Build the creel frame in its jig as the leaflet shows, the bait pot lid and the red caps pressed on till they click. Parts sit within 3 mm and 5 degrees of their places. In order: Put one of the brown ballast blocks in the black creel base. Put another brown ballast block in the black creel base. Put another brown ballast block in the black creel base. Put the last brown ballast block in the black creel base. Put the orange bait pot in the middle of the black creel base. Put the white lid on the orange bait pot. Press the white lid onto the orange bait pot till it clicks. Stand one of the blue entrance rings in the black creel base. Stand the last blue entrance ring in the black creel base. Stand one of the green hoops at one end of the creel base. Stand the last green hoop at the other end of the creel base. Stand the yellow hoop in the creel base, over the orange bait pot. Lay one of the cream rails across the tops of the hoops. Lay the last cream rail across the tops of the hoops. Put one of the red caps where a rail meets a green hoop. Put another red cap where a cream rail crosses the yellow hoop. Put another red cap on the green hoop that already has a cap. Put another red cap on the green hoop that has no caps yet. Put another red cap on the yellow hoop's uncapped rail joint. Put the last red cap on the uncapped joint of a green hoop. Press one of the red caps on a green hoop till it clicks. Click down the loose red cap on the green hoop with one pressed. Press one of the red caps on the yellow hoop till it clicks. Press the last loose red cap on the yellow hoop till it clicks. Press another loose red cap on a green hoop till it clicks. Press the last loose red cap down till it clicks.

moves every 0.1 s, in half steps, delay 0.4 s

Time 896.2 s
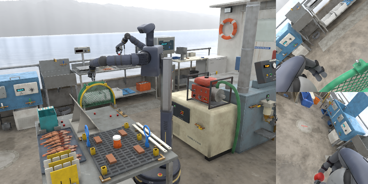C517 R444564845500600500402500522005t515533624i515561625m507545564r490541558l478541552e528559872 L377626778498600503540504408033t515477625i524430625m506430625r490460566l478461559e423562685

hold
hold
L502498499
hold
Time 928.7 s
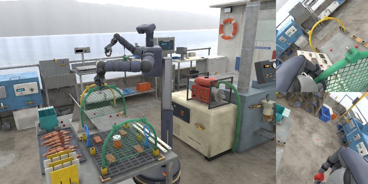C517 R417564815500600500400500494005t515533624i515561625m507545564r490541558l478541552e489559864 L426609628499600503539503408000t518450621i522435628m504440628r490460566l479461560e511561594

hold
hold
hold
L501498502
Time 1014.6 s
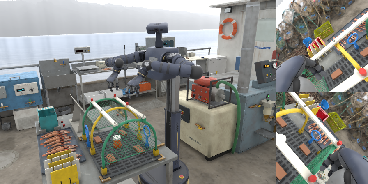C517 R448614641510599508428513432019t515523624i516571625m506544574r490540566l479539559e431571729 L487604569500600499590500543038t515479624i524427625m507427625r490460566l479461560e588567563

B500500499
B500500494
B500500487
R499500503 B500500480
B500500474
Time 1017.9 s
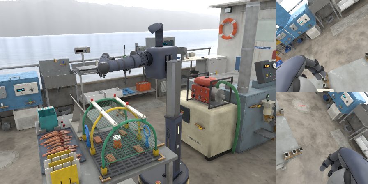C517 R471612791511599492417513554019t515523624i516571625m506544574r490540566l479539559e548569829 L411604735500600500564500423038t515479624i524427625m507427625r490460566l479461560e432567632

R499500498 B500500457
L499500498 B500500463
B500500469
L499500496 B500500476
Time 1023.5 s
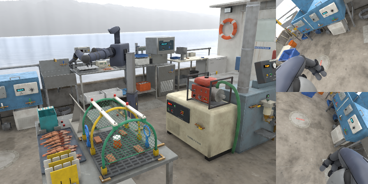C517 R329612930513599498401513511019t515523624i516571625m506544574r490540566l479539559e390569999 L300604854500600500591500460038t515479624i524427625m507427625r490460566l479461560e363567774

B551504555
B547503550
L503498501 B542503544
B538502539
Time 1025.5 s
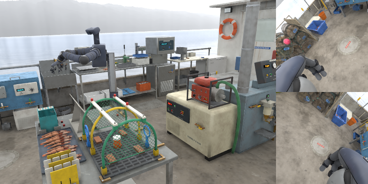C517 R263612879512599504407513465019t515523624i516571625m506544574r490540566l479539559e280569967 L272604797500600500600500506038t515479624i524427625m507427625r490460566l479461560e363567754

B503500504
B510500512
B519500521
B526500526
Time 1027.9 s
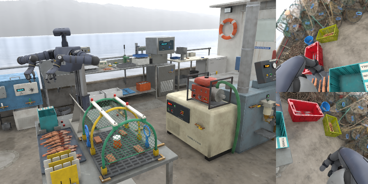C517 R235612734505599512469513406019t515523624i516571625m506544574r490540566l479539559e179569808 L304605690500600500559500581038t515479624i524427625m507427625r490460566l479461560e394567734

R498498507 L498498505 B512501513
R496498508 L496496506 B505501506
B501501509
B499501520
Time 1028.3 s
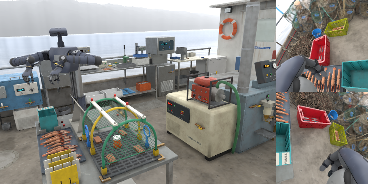C517 R242612714503599513481513403019t515523624i516571625m506544574r490540566l479539559e177569777 L316605679500600500548500588038t515479624i524427625m507427625r490460566l479461560e401567734

R504498501 L503498503 B499501536
R508500497 L508502499 B500501549
B500501558
R506500498 L506502498 B500501564
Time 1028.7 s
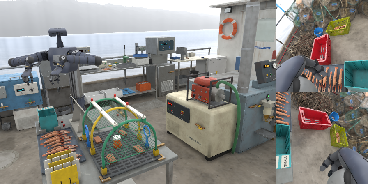C517 R243612711503599513483513402019t515523624i516571625m506544574r490540566l479539559e176569772 L317604678500600500546500589038t515479624i524427625m507427625r490460566l479461560e401567733

B500501570
B500501574
B499501575
B499501573
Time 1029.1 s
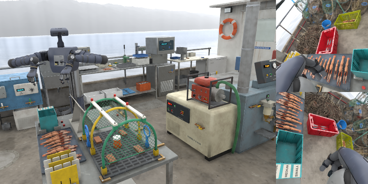C517 R261612705501599513497513401019t515523624i516571625m506544574r490540566l479539559e184569757 L340605683500600500533500595038t515479624i524427625m507427625r490460566l479461560e412567748

L503500501 B499501569
B499501563
B499501554
L496498499 B499501543
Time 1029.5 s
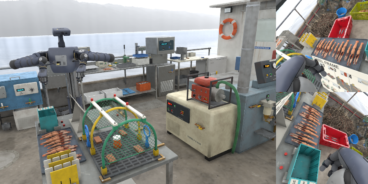C517 R288612701498599513520513403019t515523624i516571625m506544574r490540566l479539559e202569734 L370604697500600500511500599038t515479624i524427625m507427625r490460566l479461560e426567776

R496500499 B499501531
L495500498 B499501518
L495500498
R495500498 L495500498
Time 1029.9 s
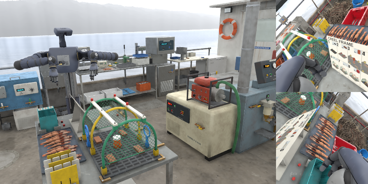C517 R311612702496599512537513408019t515523624i516571625m506544574r490540566l479539559e221569719 L392604713500600500492500600038t515479624i524427625m507427625r490460566l479461560e433567803

R496500499
hold
hold
hold
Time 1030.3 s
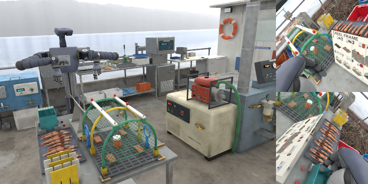C517 R316612703495599512541513410019t515523624i516571625m506544574r490540566l479539559e228569714 L397604718500600500488500599038t515479624i524427625m507427625r490460566l479461560e434567812

hold
hold
hold
R500522494497492503500t500499500i499501500 B500500500
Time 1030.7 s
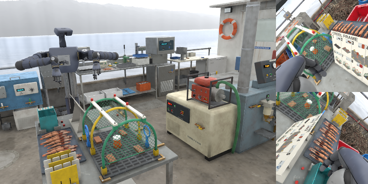C517 R316612703495599512541513410019t515523624i516571625m506544574r490540566l479539559e227569715 L396604718501600500488500599038t515479624i524427625m507427625r490460566l479461560e434567811

R504548486494484506500
R507570478492478507500
R508584474491474510500
R507592472489472510500
R507596470486470509500e506532506
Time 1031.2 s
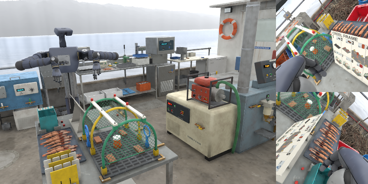C517 R316613702494599511543513411020t515523624i515571625m506544574r490540566l479539559e227570715 L396604717501600500488500599038t515479624i524427625m507427625r490460566l479461560e434567811

R507598470486468507500e508530506
R507596472486468507500
R507596472486470507500
R507596472483470506500
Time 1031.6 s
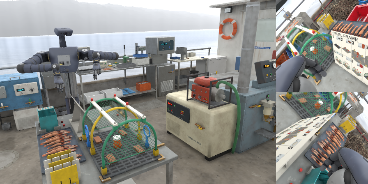C517 R317631697486599503558511419021t515522624i515571625m506544574r490540566l479539559e228577716 L396604717500600500488500599038t515479624i524427625m507427625r490460566l479461560e434567811

R505598473482470504500e515538512
R505596471484468503500
R505596471484468503500
R505596473484470501500
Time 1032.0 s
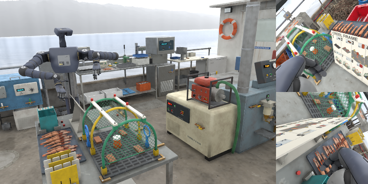C517 R318652690480597488575507434021t515522624i515572625m506544574r490540566l479539559e231585717 L396604718501600500488500599038t515479624i524427625m507427625r490460566l479461560e433567811

R504590473484472501500
R504580475485474501500
R504562482489480499500
R502542489493486498500
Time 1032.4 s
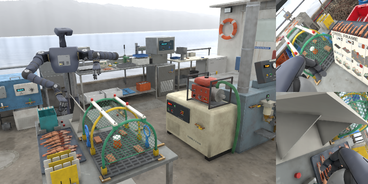C517 R320673683481594472588504453021t515522624i515572625m506544574r490540566l479539559e235593720 L396604717501600500488500599038t515479624i524427625m507427625r490460566l479461560e434567811

R501522496e512508504
R499508498498498501500
hold
hold
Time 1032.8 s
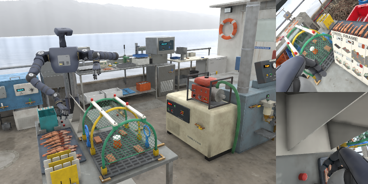C517 R321690677486591460595501470021t515522624i515572625m506544574r490540566l479539559e240602724 L396604717501600500488500599038t515479624i524427625m507427625r490460566l479461560e434567811

R497516499t500502500i500499500
R497532499499502498500t501506499i501495499m500500499r500500499l500500499
R500538500t500501500i500499500m500499500l501500500
R498538501i500499500
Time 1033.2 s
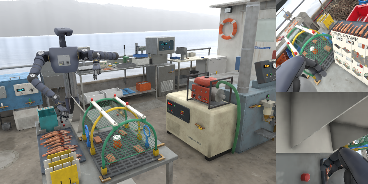C517 R321693676488590458596500473021t515522624i515572625m506544574r490540566l479539559e242603725 L396604717501600500488500599038t515479624i524427625m507427625r490460566l479461560e434567811

R500532500t500498500m500500501l500500501
R500524500
R500512500
Rr500500501
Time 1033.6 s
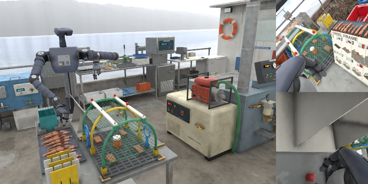C517 R321699676488590458596500472016t515526624i515569625m506544574r490540566l479539559e244607727 L396604717500600500488500599038t515479624i524427625m507427625r490460566l479461560e434567811

R498500501
hold
R500500500t500503500i500497500
Rt500504500i500496500
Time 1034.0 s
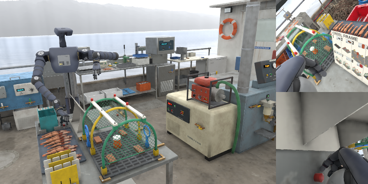C517 R321704676488590458596500473018t515524624i515570625m506543574r490540566l479539560e247611730 L396604717500600500488500599038t515479624i524427625m507427625r490460566l479461560e434567811

Ri500496500
Rt500504500i500495500
Ri500495500
Rt500503500i500495500
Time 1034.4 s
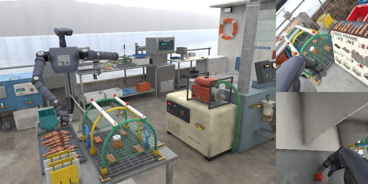C517 R321704676488590458596500472017t515524624i515569625m506543574r490540566l479539560e247611730 L396604718500600500488500599038t515479624i524427625m507427625r490460566l479461560e434567811

Rt500503500i500495500
Rt500503500i501495500
Rt500499500i500497499
Rt500503499i501495498m500500499r500500499l500500499
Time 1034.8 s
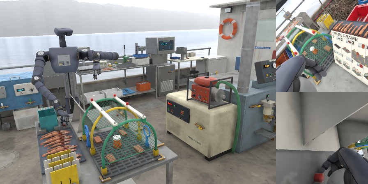C517 R321704676488590458596500473010t515529624i515564626m506543574r490540566l479539560e247611730 L396604718500600500488500599038t515479624i524427625m507427625r490460566l479461560e434567811

Rt501507498i501493497m500500497r500500497l501500497
Rt501506499i501496499
Rt501505499i501498500m500500497r500500497l501500497
Ri500498500m500500497r499500497
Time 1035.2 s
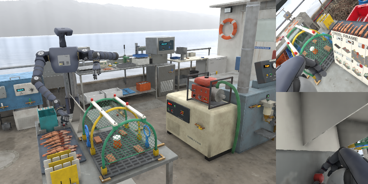C517 R321704676488590458596499473007t515530624i515561626m506543574r490540566l479539560e247611730 L396604718500600500488500599038t515479624i524427625m507427625r490460566l479461560e434567811

Rt500504499i500497499m500500497l500501498
Rr500501498
Lt500504501i499495501m499504498
Lt500513502i497484502m498517487
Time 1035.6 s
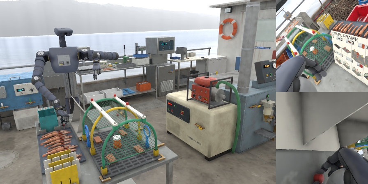C517 R321704676488590458596500472006t515530624i516560625m506544572r491540563l479539557e247611730 L396604718500600500488500599038t515479624i524427625m507427625r490460566l479461560e434567811

Lt500523501i495478501m499527469
Lt500526498i493475497m500524460
Lt500520496i494483496m501512467
Lt500511497
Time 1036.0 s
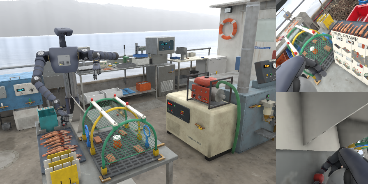C517 R321704676488590458596500472006t515531624i516560625m507544569r490541561l479540555e247611730 L396604718500600500488500599039t515480625i524426626m507428625r490460566l479461560e434567811

Lm501501493
Lm500499496
Lm500499497
R500496500 Lt500490502i500509502
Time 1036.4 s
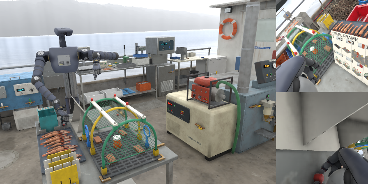C517 R321704676488590458596500472006t515531624i516560625m507544569r490541561l479540555e247611730 L396604718500600500488500599066t515508624i517398625m506457583r490460566l479461560e434567811

R500478500 Lt500482502i500519502
R500452500 Lt500484501
R498428501 Lt500489500i500512500
R497410503e459440461 Lt500489500i500512500
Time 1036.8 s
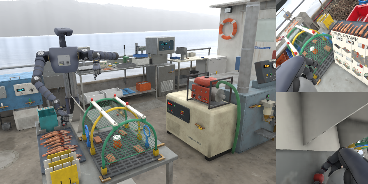C517 R321704676488590458596500472006t515531624i516560625m507544569r490541561l479540555e247611730 L396604718500600500488500599072t515513623i515395623m506456575r490460566l479461560e434567811

R494400506 Lt500486500i500512500
R486396507503502501500 Lt500488500i500511500
R467402507506510500500t501504499i501496499m500500499 Lt500491500i500505500
R445412506508518497500t501505499i501495499l500500499 L496500499t500501500i500503500
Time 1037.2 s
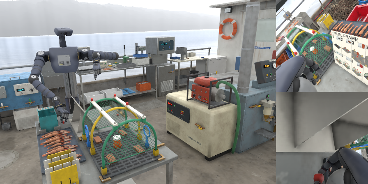C517 R321695676488590458596499472006t515531624i516560625m507544569r490541561l479540555e242605726 L396604717500600500488500599045t515495625i515414625m506456575r490460566l479461560e434567811

R428420506511524496500t501506499i501494499m500500498r499501499e423450497 L473506501500506500500t501493498i501510498m500500498r500500499l500500499
R420426506513528495500t501507498i501493498m500500498r499501498l500501498e423450503 L445514500500512500500t500498499i500503499m500500499r500500501l501500500
R417428505513530494500m500500497e423450509 L422524493500514500500t501489498i501509498m500500498r500500499l500500499
R419430504513530494500i501492498r500501498 L407534487500510500500t500501501i499496501m500500501r500500501l500500501
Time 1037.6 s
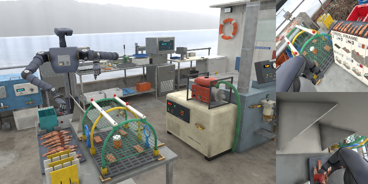C517 R319675678488590458596500471006t515531624i516560625m507544569r490541561l479540555e231591720 L396604717500600500488500599026t515482625i515426625m506456575r490460566l479461560e434567811

R418428503513530494500t500507498i501493498 L401540483500502500500t500497500i500503500m500500501r500500499l500500499
R418428503511530494500 L400542479500494500500t499504501i499495501r500500501l500500501
R417428505510530492500 L400544475500488500500
R417428505511530490500 L402546474499484498500
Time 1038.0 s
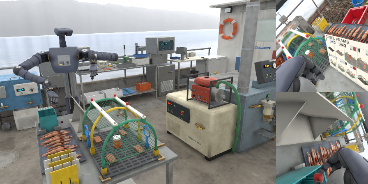C517 R301656680484594470587499451006t516531624i516560626m507544566r490542559l478541553e214581720 L386607717500600500495500600017t515476623i516433624m506456573r490460566l479461559e433570806

R417428505511530490500 L402544474499482498500e435544404
R417430505510530492500 L402544472500484500500t500501500e427540409
R419428504509530490500 L404544472500484500500e418542416
R420428506509528489500 L404546474500482500500e411542425
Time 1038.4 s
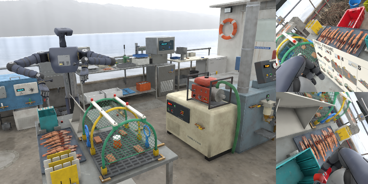C517 R283641682484597481574499433006t516531624i516560626m507544565r490543558l478541553e197572727 L364617712500600500492500600018t515476624i515430625m506457574r490460566l478461560e426580787

R418428507507528489500 L404546474500482500500e408540434
R418430507507530489500 L405550475500484500500e405538444
R422432506507528489500 L411558475500484500500e407538458
R430438507506524492500 L420568477500484500500e412538471
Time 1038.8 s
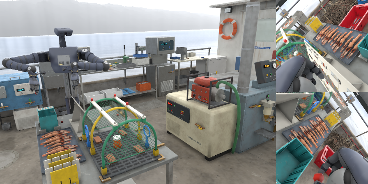C517 R265625683489599491557499418006t516531624i516560626m507544565r490543558l478541553e182565738 L343626706500600500479500598020t515478624i515429625m506456574r490460566l478461560e410589767

R447452505504520494500t500506499i500494498m500501500 L436582480498486501500e423540486
R463468502502514495500t500504500i500496499m500500501r500499500 L452594483498488501500e436542499
R481484500t500504499m500500502r500499501l500500501 L470604487500490500500e450542509
Rr500499502l500499501 L484608491500492500500e461540515
